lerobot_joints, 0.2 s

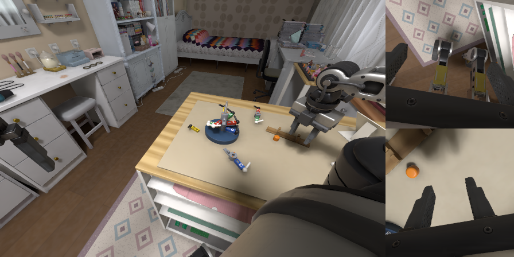R joints 78 123 -85 119 -94 83 93, 189 -549 103, -1 -12 -99, -99 11 0, 43. L joints 111 42 -90 113 -71 96 -108, 378 142 228, 0 0 -100, 0 -100 0, 110. Torso joints 352. Base. Head -34 41. Camera 109 -48 442, 62 -43 -66, -57 -82 0
{"right_j1.pos": 77.8, "right_j2.pos": 122.9, "right_j3.pos": -85.0, "right_j4.pos": 118.6, "right_j5.pos": -93.7, "right_j6.pos": 82.5, "right_j7.pos": 93.1, "right_grip.pos": 39, "left_j1.pos": 110.6, "left_j2.pos": 42.0, "left_j3.pos": -90.3, "left_j4.pos": 112.5, "left_j5.pos": -70.6, "left_j6.pos": 96.5, "left_j7.pos": -108.4, "left_grip.pos": 100, "t1.pos": 351.6, "forward.pos": 0.0, "left.pos": 0.0, "turn_left.pos": 0.0, "pan.pos": -34.5, "tilt.pos": 41.3}

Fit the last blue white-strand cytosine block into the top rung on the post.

{"right_j1.pos": 78.0, "right_j2.pos": 129.5, "right_j3.pos": -88.6, "right_j4.pos": 112.2, "right_j5.pos": -90.6, "right_j6.pos": 79.4, "right_j7.pos": 84.8, "right_grip.pos": 39, "left_j1.pos": 110.9, "left_j2.pos": 41.9, "left_j3.pos": -90.1, "left_j4.pos": 112.3, "left_j5.pos": -70.3, "left_j6.pos": 96.8, "left_j7.pos": -108.5, "left_grip.pos": 100, "t1.pos": 348.7, "forward.pos": 0.0, "left.pos": 0.0, "turn_left.pos": 0.0, "pan.pos": -34.4, "tilt.pos": 41.3}
